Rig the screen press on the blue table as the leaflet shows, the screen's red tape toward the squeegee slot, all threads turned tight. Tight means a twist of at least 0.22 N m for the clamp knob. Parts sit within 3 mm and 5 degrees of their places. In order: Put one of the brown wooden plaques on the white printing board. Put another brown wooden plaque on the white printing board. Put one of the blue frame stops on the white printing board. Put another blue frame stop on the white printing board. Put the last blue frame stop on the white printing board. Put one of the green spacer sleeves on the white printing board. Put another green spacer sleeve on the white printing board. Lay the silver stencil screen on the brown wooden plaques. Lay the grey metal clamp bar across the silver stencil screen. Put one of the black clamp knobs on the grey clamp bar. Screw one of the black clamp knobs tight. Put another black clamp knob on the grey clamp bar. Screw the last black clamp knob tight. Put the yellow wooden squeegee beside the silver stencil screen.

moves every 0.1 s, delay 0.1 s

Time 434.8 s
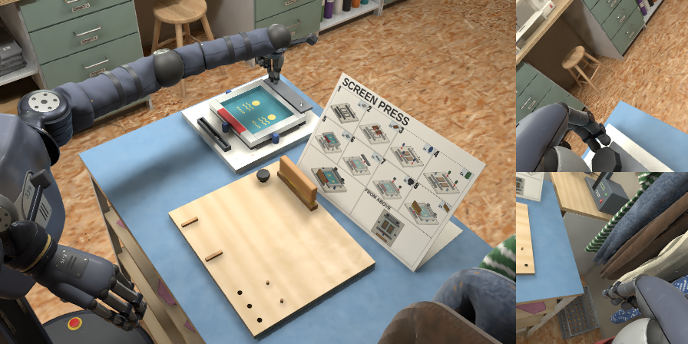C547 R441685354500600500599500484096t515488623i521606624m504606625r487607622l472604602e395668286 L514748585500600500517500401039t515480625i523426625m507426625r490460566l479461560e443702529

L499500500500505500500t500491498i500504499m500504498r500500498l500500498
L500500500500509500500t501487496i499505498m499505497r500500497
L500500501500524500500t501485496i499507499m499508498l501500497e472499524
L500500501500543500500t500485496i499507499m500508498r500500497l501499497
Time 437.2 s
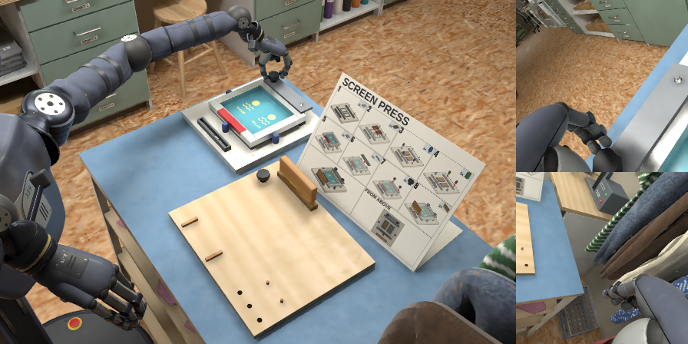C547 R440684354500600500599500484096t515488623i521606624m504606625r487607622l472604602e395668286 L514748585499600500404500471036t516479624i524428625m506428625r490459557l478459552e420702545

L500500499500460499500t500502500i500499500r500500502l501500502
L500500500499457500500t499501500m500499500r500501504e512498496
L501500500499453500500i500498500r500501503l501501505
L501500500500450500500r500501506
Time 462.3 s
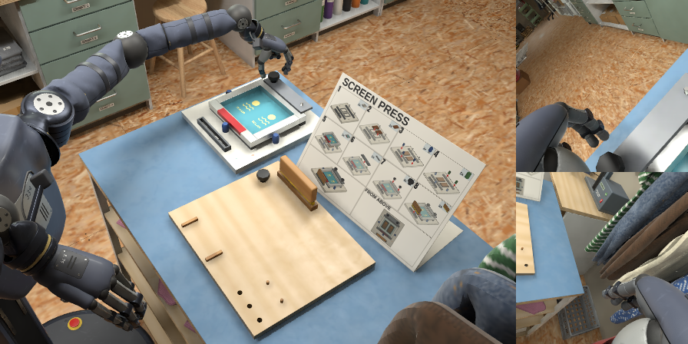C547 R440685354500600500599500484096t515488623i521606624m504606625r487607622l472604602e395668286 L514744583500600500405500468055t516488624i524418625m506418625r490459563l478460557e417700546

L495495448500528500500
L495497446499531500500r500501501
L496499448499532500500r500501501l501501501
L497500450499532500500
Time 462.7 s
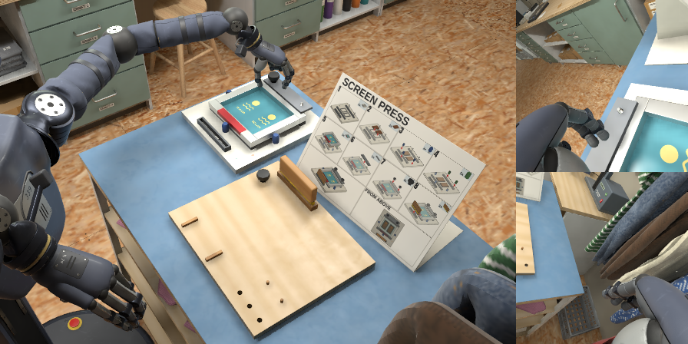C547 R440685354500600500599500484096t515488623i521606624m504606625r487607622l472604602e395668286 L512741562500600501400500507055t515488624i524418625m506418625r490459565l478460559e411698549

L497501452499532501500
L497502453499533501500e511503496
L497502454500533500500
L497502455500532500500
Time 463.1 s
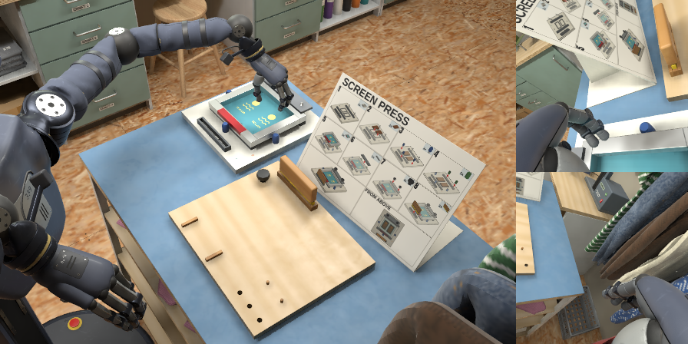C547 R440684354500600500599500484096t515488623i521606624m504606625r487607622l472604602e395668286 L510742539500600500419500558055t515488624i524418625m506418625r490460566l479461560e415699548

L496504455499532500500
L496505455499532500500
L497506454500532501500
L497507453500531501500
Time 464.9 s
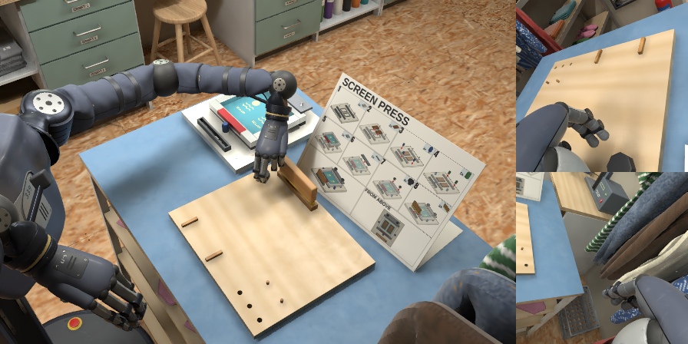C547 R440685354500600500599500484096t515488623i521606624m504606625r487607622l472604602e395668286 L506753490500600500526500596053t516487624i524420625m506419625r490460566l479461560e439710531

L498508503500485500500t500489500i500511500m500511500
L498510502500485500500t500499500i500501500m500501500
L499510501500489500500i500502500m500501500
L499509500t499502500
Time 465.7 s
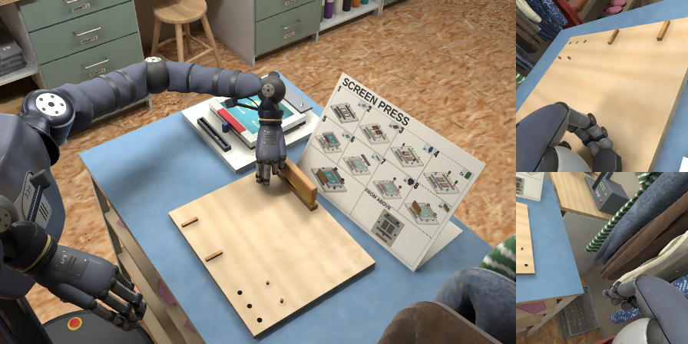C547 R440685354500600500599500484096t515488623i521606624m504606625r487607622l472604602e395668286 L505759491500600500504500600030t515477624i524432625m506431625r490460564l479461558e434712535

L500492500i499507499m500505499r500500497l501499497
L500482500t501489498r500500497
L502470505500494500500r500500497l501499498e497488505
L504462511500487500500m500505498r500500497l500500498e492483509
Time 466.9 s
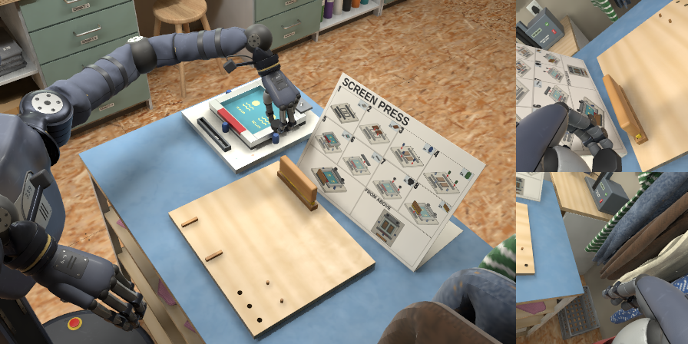C547 R440685354500600500599500484096t515488623i521606624m504606625r487607622l472604602e395668286 L515733513500600500434500575029t515476624i524433626m506432625r490459557l479459552e425701543

L513496532500470500500
L514498531501470500500r500499499
L514500531501470500500t502486497r500499499
L514502531500470500500
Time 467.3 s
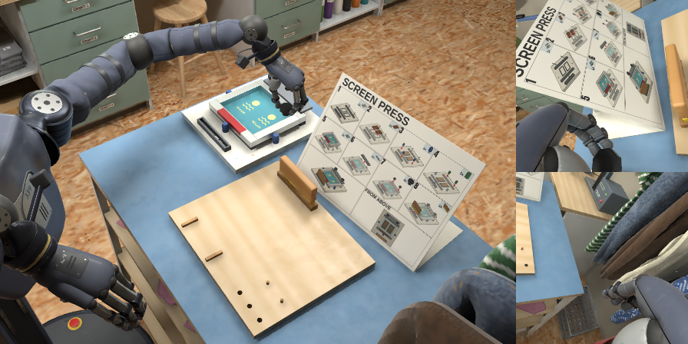C547 R440685354500600500599500484096t515488623i521606624m504606625r487607622l472604602e395668286 L521731527500600500408500539029t515476624i524433626m507432625r490458556l478458551e423700544

L514504532500470500500
L514506532501470500500t502487497i499507498e507499496
L514510532501470500500t501488497m499505498e510497495
L514514532501470500500e513502492
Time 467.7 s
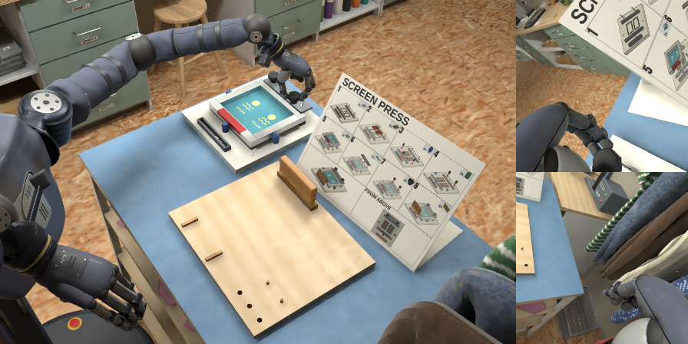C547 R440684354500600500599500484096t515488623i521606624m504606625r487607622l472604602e395668286 L527732541500600499400500494029t515476624i524433626m507432625r490457556l478458551e425699543

L513517529501470500500e516505490
L511520524501470500500t502486497m500506499
L507519516501476500500t502485496i499508498
L504517508501484500500t502484496m500506498
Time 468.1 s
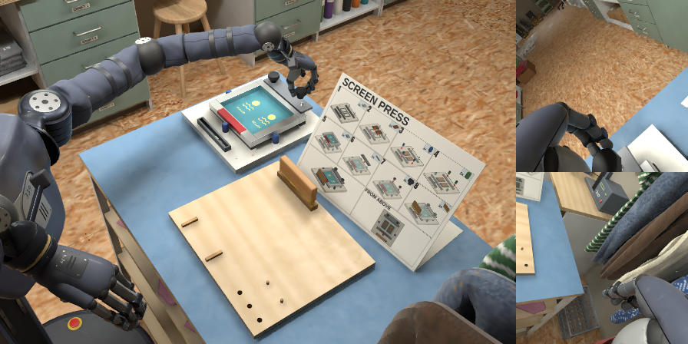C547 R440685354500600500599500484096t515488623i521606624m504606625r487607622l472604602e395668286 L534740555500600499415500447029t515476624i524433625m506432625r490457556l478458551e433701538

L501510503501492500500t501485497
Lt501486497
hold
hold
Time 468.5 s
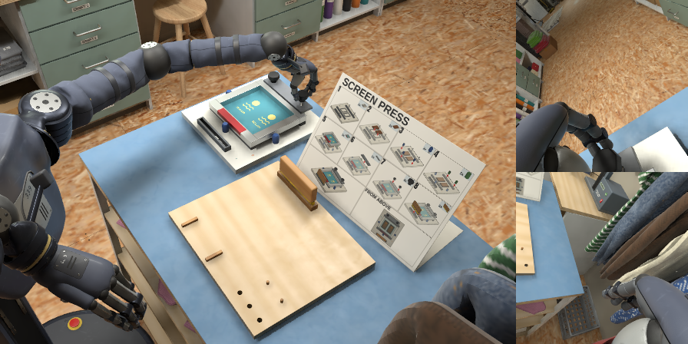C547 R440685354500600500599500484096t515488623i521606624m504606625r487607622l472604602e395668286 L534744556500600500421500438029t515476624i524433625m506432625r490457556l478458551e434702537

hold
hold
L499500501
Lt501487497i499507498m500505498
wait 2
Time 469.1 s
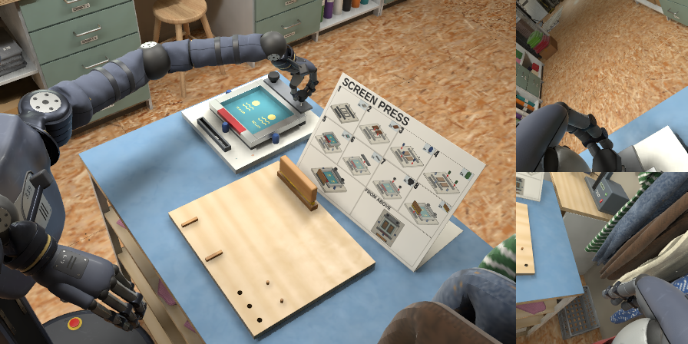C547 R440685354500600500599500484096t515488623i521606624m504606625r487607622l472604602e395668286 L534744557500600500421500439029t515476624i524433625m506432625r490457556l478458551e434702537

L501502499499500500500
L501505499
L501505500t501486496m500506498
L500504500
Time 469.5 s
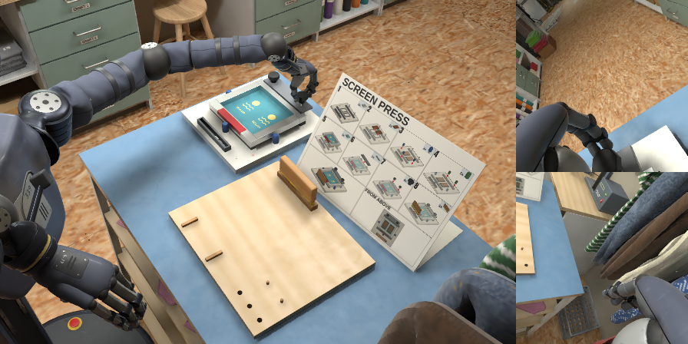C547 R440685354500600500599500484096t515488623i521606624m504606625r487607622l472604602e395668286 L534746557500600499421500439029t515476624i524433625m506432625r490457556l478458551e434703537

L500504499
L500503499t502484497i499508498
L500502500m500507498
hold
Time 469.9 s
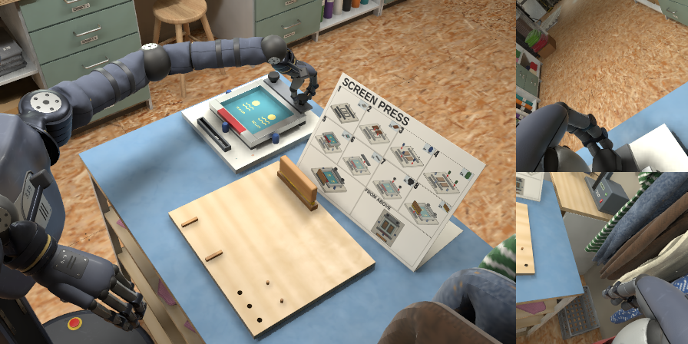C547 R440685354500600500599500484096t515488623i521606624m504606625r487607622l472604602e395668286 L534747556500600499421500439028t515476624i524433625m506432625r490457556l478458551e434703537

Lt502484496
Lt501485496m500506498
L500500500500501501500
L500500500500508500500t501484496m500507498
L500500500500516500500i499509498
L500500500500527500500
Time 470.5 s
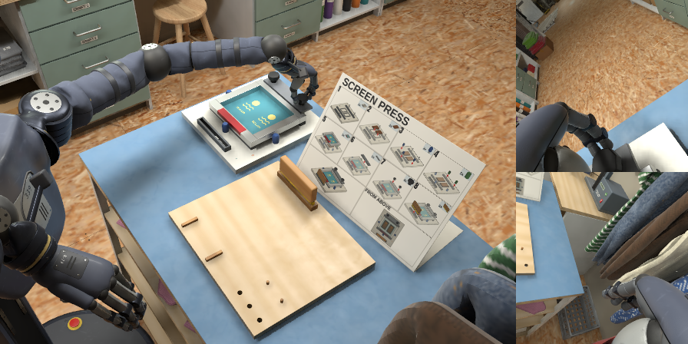C547 R440685354500600500599500484096t515488623i521606624m504606625r487607622l472604602e395668286 L534747556500600499418499442029t515476624i524433625m506432625r490457556l478458551e434703537

L500501500499535500500
L500500500499538499500
L500500500500538499500
L500500501500537499500
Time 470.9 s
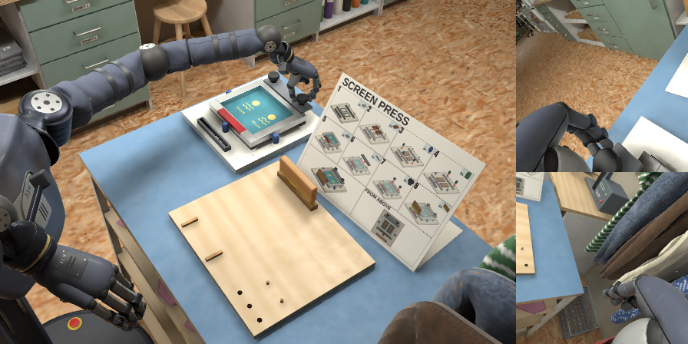C547 R440684354500600500599500484096t515488623i521606624m504606625r487607622l472604602e395668286 L534747556499600498401499486028t515476624i524433625m506432625r490457556l478458551e433704537

L500500500500525500500
L500500500501510500500
L500500500
hold
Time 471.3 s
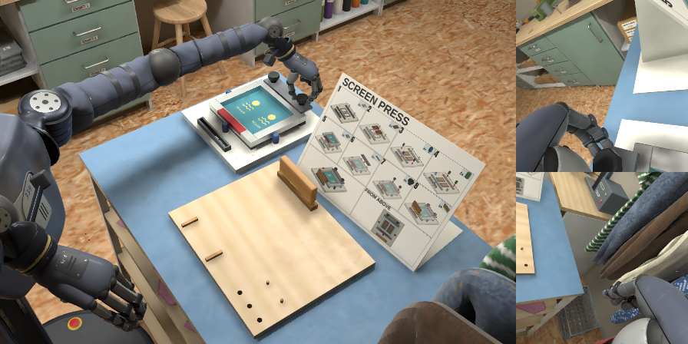C547 R440685354500600500599500484096t515488623i521606624m504606625r487607622l472604602e395668286 L534747556500600499403500522028t516476624i524433625m506433625r490457556l478458551e440703532

L500501500500500500500t500486497i499507498m500505498
L500500500500499500500t500494499i499503499m500502499
L499500501501496500500t500501500i500499500m500499500
L499500501501489500500t500502500i500498500m500498500
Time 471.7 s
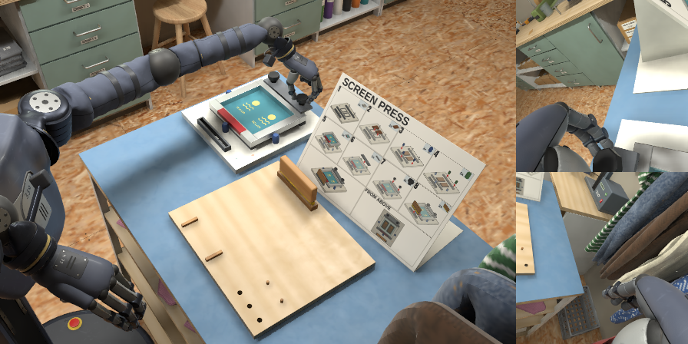C547 R440685354500600500599500484096t515488623i521606624m504606625r487607622l472604602e395668286 L534747556500600499402500522029t516476624i524433625m506432625r490457556l478458551e440703532

L499500501501481500500t500503500i500497500m500497500
L499500500500472500500t500504500i500496500m500496500e480499514
L500500500500465500500i500494500m500496500r500501504l500501503
L500500499500460500500t500502500m500497500
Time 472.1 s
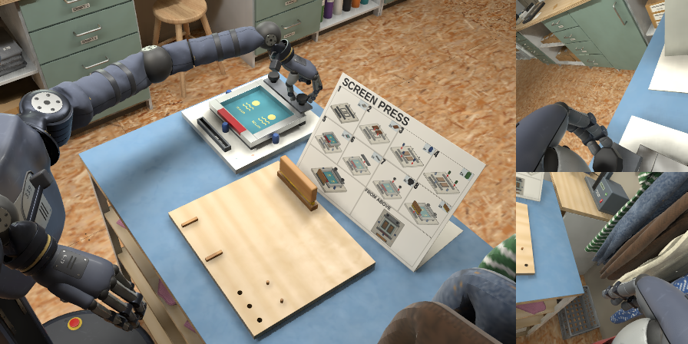C547 R440684354500600500599500484096t515488623i521606624m504606625r487607622l472604602e395668286 L534747557500600500401500488037t515480624i524429626m506428625r490457556l478458551e432703538

L501500499500457499500i499498500m500498500r500502507l501502506
L501500499500456499500
L501500499500456500500r500500504l500500503e520499485
L500499500500467500500r500500502l500500502
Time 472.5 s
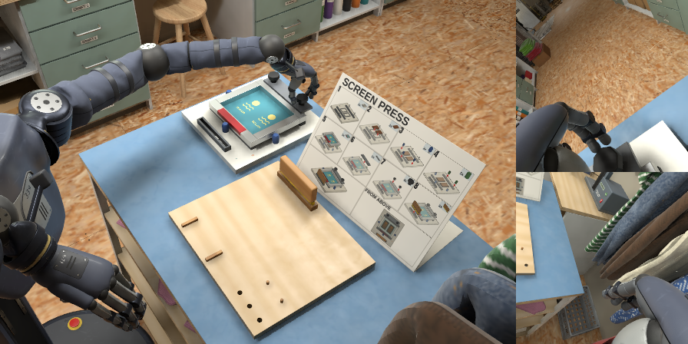C547 R440685354500600500599500484096t515488623i521606624m504606625r487607622l472604602e395668286 L534747556500600500427500431041t515482624i523425626m506426625r490459563l479461557e436703535

L500499500500485500500r500500502l500500502
hold
Lt500499500r500500502
Li500501500
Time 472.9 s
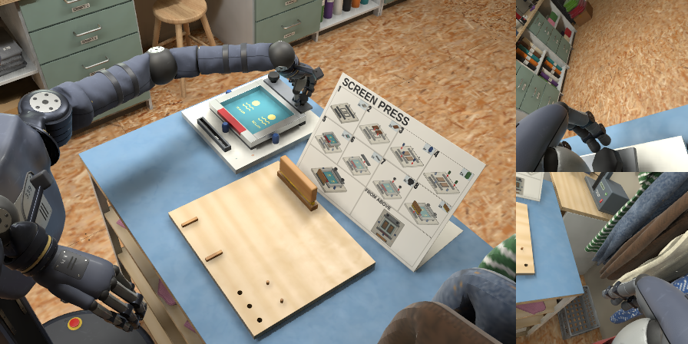C547 R440685354500600500599500484096t515488623i521606624m504606625r487607622l472604602e395668286 L534747557500600500444501417041t515482624i523426626m506426625r490459565l478461559e438703533

Lt500491500i500510500m500509500
L500500499500501500500t500497500i500502500m500501500
L500499499500505500500t500491499i500504499m500504499r500500498l500500499
L500499500500509500500t500501500i500501500m500505500r500501500l500500501
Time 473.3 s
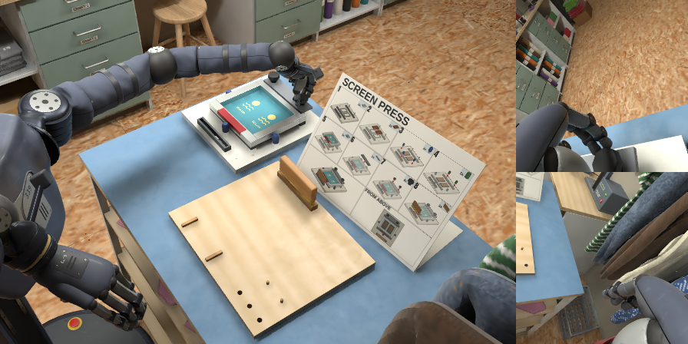C547 R440685354500600500599500484096t515488623i521606624m504606625r487607622l472604602e395668286 L534747556500600500442500418033t515477625i523430626m506429625r490459566l478461559e438703534

L500500501500520500500i500501500m500504500
L500500501499536500500t500498500m500499501
L499500500499544500500t500489498i500503499m500499499r500499499l501500499
L499500499500543500500t501484496i499506498m500504498r500500497l501500497
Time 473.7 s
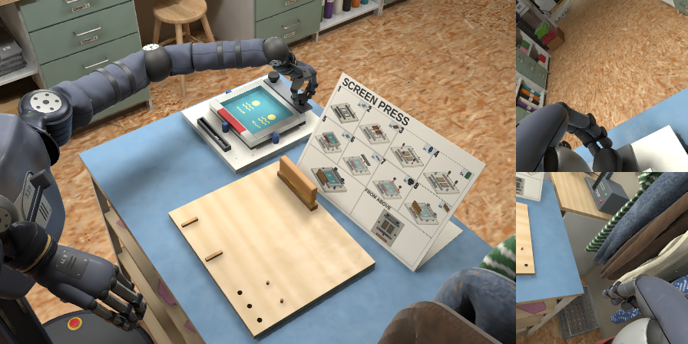C547 R440685354500600500599500484096t515488623i521606624m504606625r487607622l472604602e395668286 L534747557500600500415499447032t516477625i523430626m506431625r490460566l478461560e432703538

L500500500500541500500t500483496i499509498m500508497
L501499500500539499500t500485496r500500497l501500497
L501499500500538499500t500485496i499510498m500508497r500500497
L500499500500528499500t500484496r500500497l500500498
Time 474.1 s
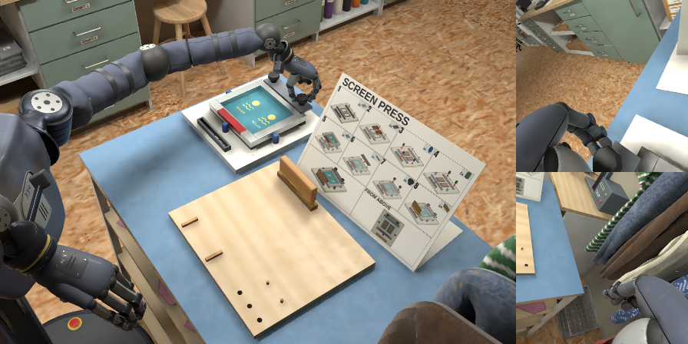C547 R440685354500600500599500484096t515488623i521606624m504606625r487607622l472604602e395668286 L534747557500600500400500504029t516475624i523431625m506431625r490460563l479460556e436704535

L500499499500513500500m500507498r500500497l500500498
hold
Lr500499497l500499498
hold
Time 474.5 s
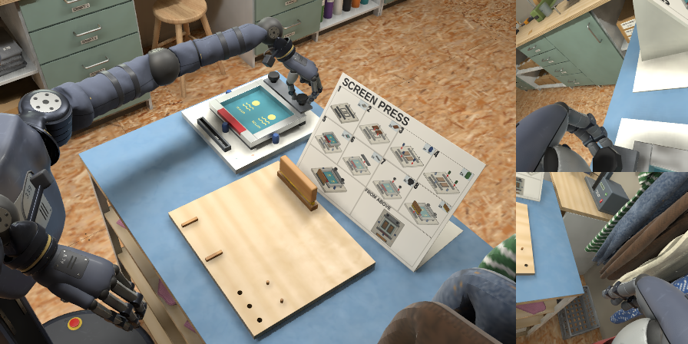C547 R441685354500600500599500484096t515488623i521606624m504606625r487607622l472604602e395668286 L534747557500600500403500522029t516475624i523431625m506432625r491460560l479460554e440703532

hold
Lr499499498l500499498
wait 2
L500498499500498500500t500488497i500506498m500505498r500499500
L500499500500495500500t500497500i500502500m500501500r500500501
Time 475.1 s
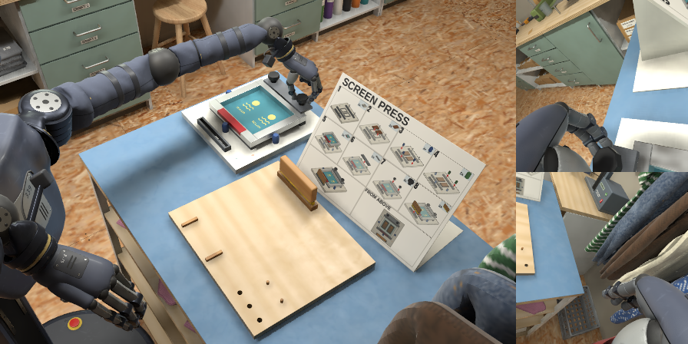C547 R440685354500600500599500484096t515488623i521606624m504606625r487607622l472604602e395668286 L534747557499600500402499521029t515475624i524431625m506432625r490459556l478459551e439703532

L500499500500488499500t500501500i500499500m500499500l500500501
L500499500500480499500t501502500i499497500m500498500e481500514
L499499500500471500500t501503500i499496500m500496500
L499500500500463500500t501503500i500495500m500496500
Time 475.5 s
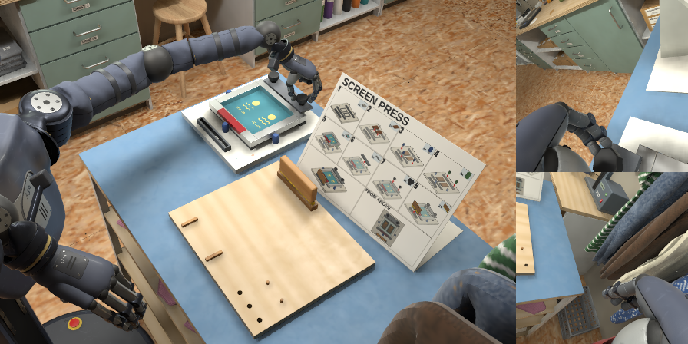C547 R440685354500600500599500484096t515488623i521606624m504606625r487607622l472604602e395668286 L534747557500600500400500499033t515478624i523430625m506430625r490459557l478459552e435704536

L500500499500459500500t500503500r500500501l501501501
L501500499500457500500m500498500r500500502l501502503
L501500499500456500500r500501506l500501502
L501500499500457500500l501502503e520497485
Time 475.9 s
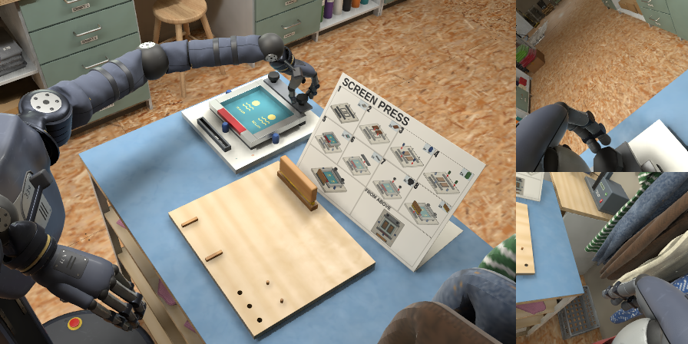C547 R440685354500600500599500484096t515488623i521606624m504606625r487607622l472604602e395668286 L534747556500600500419500442040t515480624i524425625m506426625r490459559l479460554e432703538

L500500500500470500500r500500504l501502503
L500499501500487500500r500500502
Lr500500502l500500502
Lr500500502
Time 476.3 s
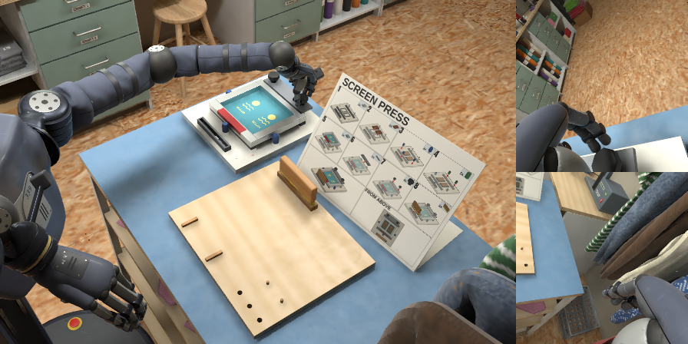C547 R440685354500600500599500484096t515488623i521606624m504606625r487607622l472604602e395668286 L534747557501600500444500417040t515481624i524425625m506426625r490460564l479462557e438702533

hold
Lr500500501l500499501
L500500499
Ll500500501
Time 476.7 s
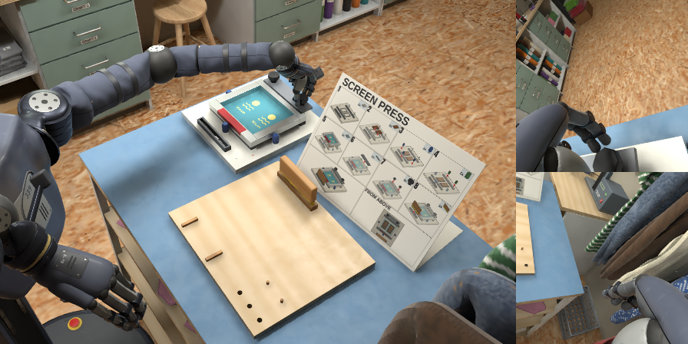C547 R440685354500600500599500484096t515488623i521606624m504606625r487607622l472604602e395668286 L534747556500600500444500417040t515481624i524425625m506426625r490460566l479461559e438702533

hold
L500501500
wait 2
L500499500500501500500t500493500i500507500m500506500
L500499500500503500500t500498500i500501500m500501500
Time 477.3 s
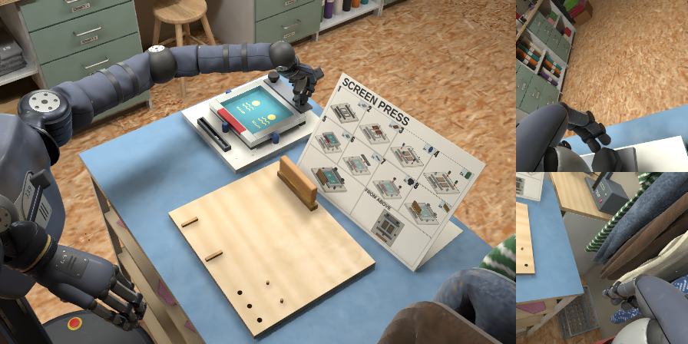C547 R440685354500600500599500484096t515488623i521606624m504606625r487607622l472604602e395668286 L534747556500600500444500417040t515481624i524425625m506426625r490460566l478461559e439702533

L499499500500506500500t500492498i500503499m500503499r500500499l501499499
L499500500500512500500t499500500i500505500m500505500r500500501l501500500
L500501500500527500500t500501500i500504500m500504500r500500501
L500500501500540500500i500504500m500499500l500500501
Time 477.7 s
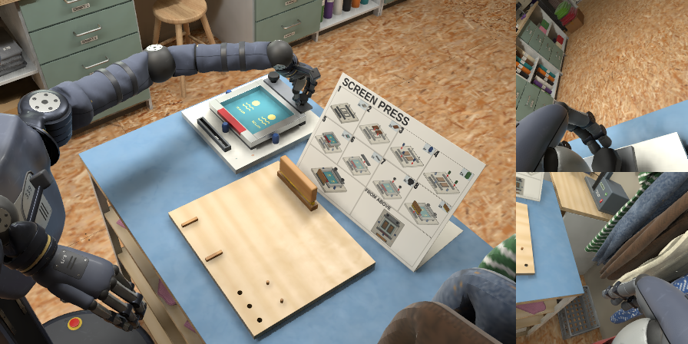C547 R440685354500600500599500484096t515488623i521606624m504606625r487607622l472604602e395668286 L534747556500600500436500423032t516476624i524430625m506430625r490460566l479461559e437702535

L499500500499544500500t500495499i500500499m500500499r500500499
L500500500500543500500t500489498i499504499m500504499r500500497l500499498
L500499499500540500500t501483496i499508498m500508498
L500499499500538499500i499509498r500500497l501500497
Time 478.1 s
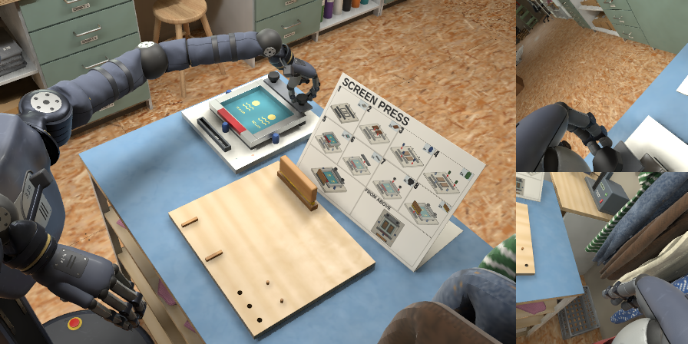C547 R440684354500600500599500484096t515488623i521606624m504606625r487607622l472604602e395668286 L534747557499600500403499474031t516476624i524430625m506431625r490460566l479461559e432703538

L501499500499536499500t500484496i499510498m500508498r500500497l501500498
L501499499500523500500r500500497l501500498
Li499509498r500500497l500500498
Li499508498r500500497l500500498
